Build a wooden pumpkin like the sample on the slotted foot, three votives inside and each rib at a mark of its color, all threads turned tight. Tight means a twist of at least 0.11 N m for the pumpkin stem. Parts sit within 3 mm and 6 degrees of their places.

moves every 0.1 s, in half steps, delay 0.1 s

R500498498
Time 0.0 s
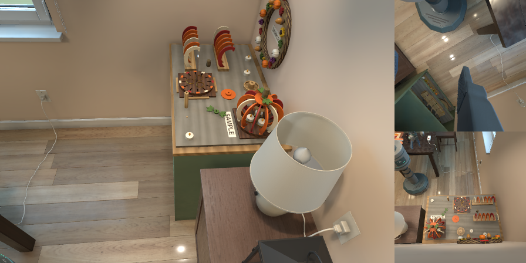C551 R328684363500600499424500565090e337550300

B502501500
B506504500
B512508500
B518512500
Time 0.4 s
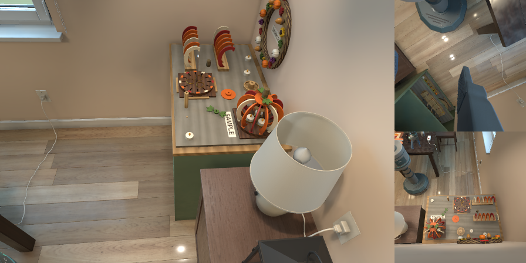C551 R328684365500600499424500565090e337550302

B524516500
B529519499
B534523499
B539526500
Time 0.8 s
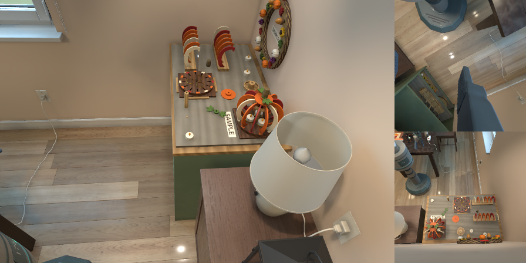C551 R330684378500600499424500565090e339550313

R500498498 B544529500
B548532499
B552534499
B555536500
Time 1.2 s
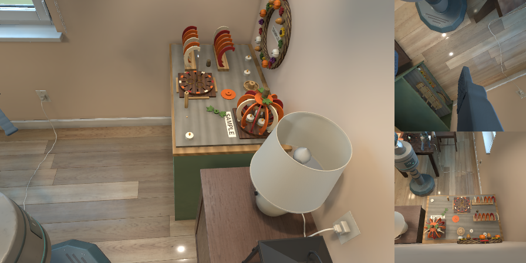C551 R333684401500600499424500565090e342550335

B557538500
B559539499
B560540499
B561540499
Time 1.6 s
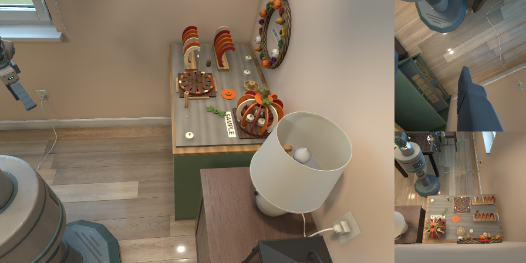C551 R337684431500600499424501565090e345550364

B561540499
B561540499
B559540500
B557538500
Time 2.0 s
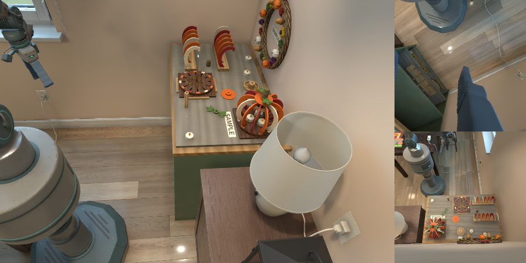C551 R341684462500600499424500565090e350550395

B555536499
B553535499
B549533499
B545530500
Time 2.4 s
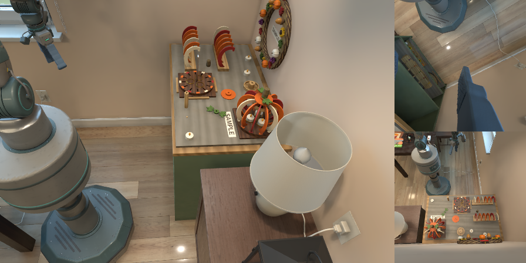C551 R345684490500600499424500565090e353549424

B541527500
B537524500
B531520499
B525517499
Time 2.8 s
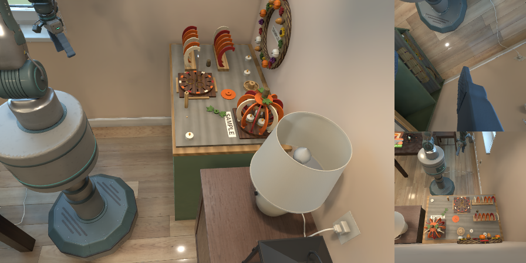C551 R348684510500600499424501566090e356549445

B520513500
B514509500
B508505500
B504503498
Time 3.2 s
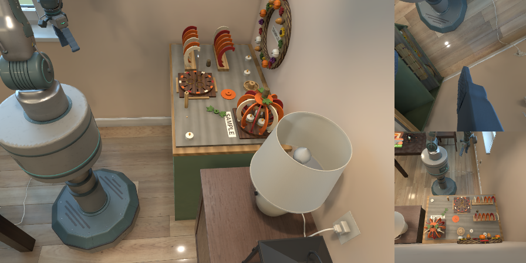C551 R349684520500600499425501566090e358549456

B505504492
B512508480
B520513468
B527517457
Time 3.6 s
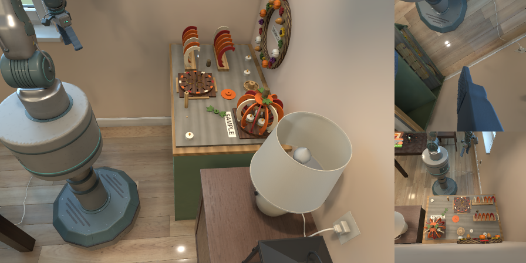C551 R354684524500600499427500569090e359550460

B533520448
B539524439
B544526432
B547528426
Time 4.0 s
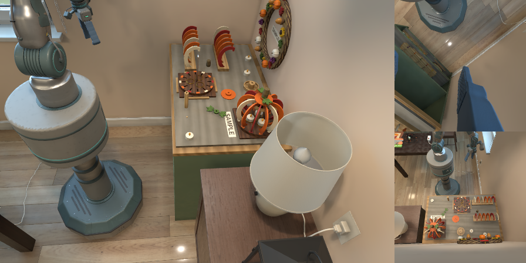C551 R375684541500600499439500580090e369550475

B549529423
B551530421
B551529422
B549529424
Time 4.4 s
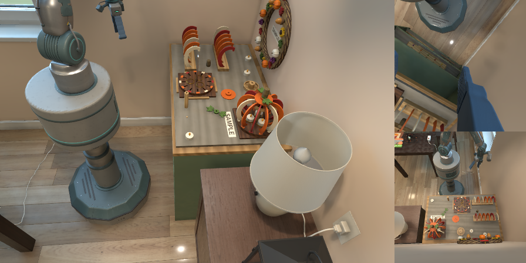C551 R408684557499600499459501591090e387550494

B546527427
B543526433
B538523440
B533520449
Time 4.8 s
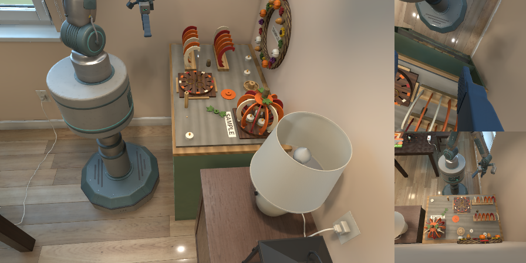C551 R442684566499600499480500598090e408549509

B526516459
B519512470
B511507481
hold
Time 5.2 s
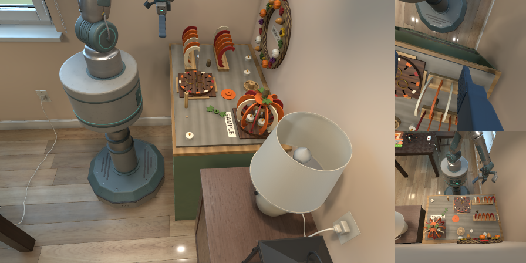C551 R460684567499600499491501600090e422549515

hold
hold
hold
hold
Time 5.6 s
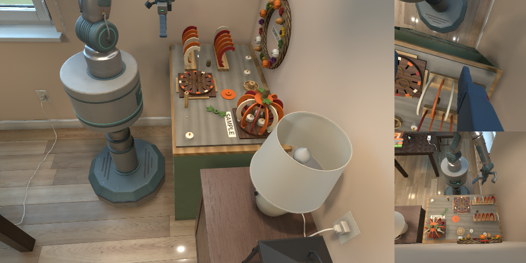C551 R461684567499600499491500600090e423549515

hold
hold
R505498467500488502460
R513500434498472504460
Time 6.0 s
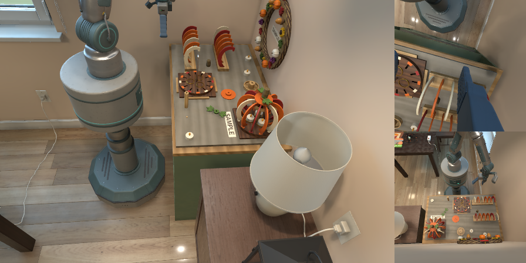C551 R461684566499600499490501600090e423550515

R522508401496460504460
R527514385497452506460
R526520377497450506500
R526524375497448506500
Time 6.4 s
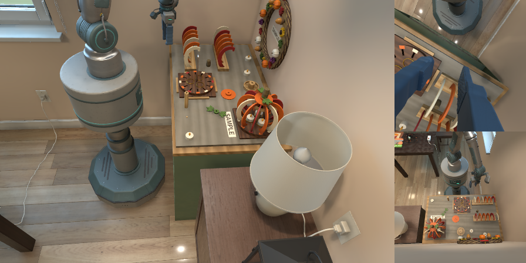C551 R466686545495600498460500592042e425548508

R526524375497448508500
R528524375497448508500
R527526373497448508500
R528528375497448508500
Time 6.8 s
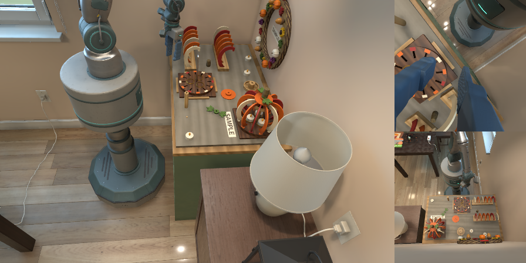C551 R472692519490599495429497570042e431548502

R528528375497448508500
R526528375499448510500
R526528375499450510500
R528528377499450510500
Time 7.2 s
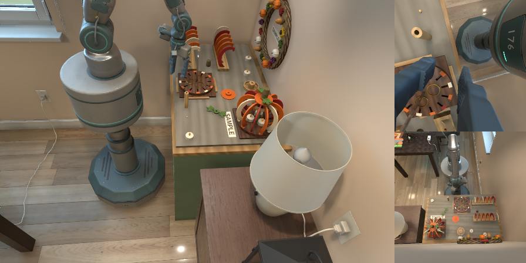C551 R478699493485599492408489538042e441551494

R528528377499448512500
R528530377501448512500
R526530377501450512500
R526530377501450512500
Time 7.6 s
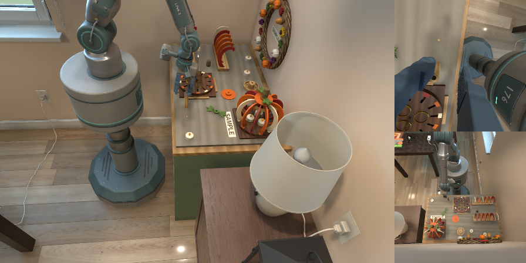C551 R485705467481597489402481501042e453557482

R526532379501450512500
R528534381503450514500
R527534385503452514500
R525532391503456512500
